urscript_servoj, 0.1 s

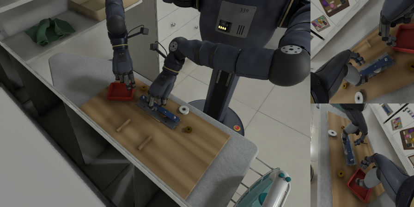R joints 95 85 -102 126 86 -47 1, 433 -285 969, -1 0 -100, 76 65 0, 40, tips 15 20 124, 24 74 126, 6 74 125, -10 40 66, -21 39 60. L joints 94 -2 -103 100 54 -80 99, 460 -137 950, 0 0 -100, -99 17 0, 40, tips 15 -19 124, 24 -74 126, 6 -74 125, -10 -40 65, -21 -39 60. Torso joints 699. Base. Camera 859 129 1536, -52 -36 -78, -52 85 -5
servoj([1.6536, 1.4813, -1.7828, 2.1954, 1.4943, -0.8182, 0.0206]) # right
rq_move(150) # right
set_thumb([0.015, 0.020, 0.124]) # right
set_index([0.024, 0.074, 0.126]) # right
set_middle([0.006, 0.074, 0.125]) # right
set_ring([-0.010, 0.040, 0.066]) # right
set_little([-0.021, 0.039, 0.060]) # right
servoj([1.6372, -0.0316, -1.7953, 1.7476, 0.9397, -1.4007, 1.7358]) # left
rq_move(149) # left
set_thumb([0.015, -0.019, 0.124]) # left
set_index([0.024, -0.074, 0.126]) # left
set_middle([0.006, -0.074, 0.125]) # left
set_ring([-0.010, -0.040, 0.065]) # left
set_little([-0.021, -0.039, 0.060]) # left
set_torso([0.699])
set_base([0.000, 0.000, 0.0000])

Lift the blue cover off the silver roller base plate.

servoj([1.6491, 1.4792, -1.7896, 2.1939, 1.4869, -0.8091, 0.0202]) # right
rq_move(149) # right
set_middle([0.007, 0.074, 0.126]) # right
set_little([-0.021, 0.039, 0.059]) # right
servoj([1.6316, -0.0312, -1.8015, 1.7472, 0.9326, -1.3964, 1.7416]) # left
rq_move(150) # left
set_little([-0.021, -0.039, 0.059]) # left
set_torso([0.703])
set_base([0.000, 0.000, -0.0004])
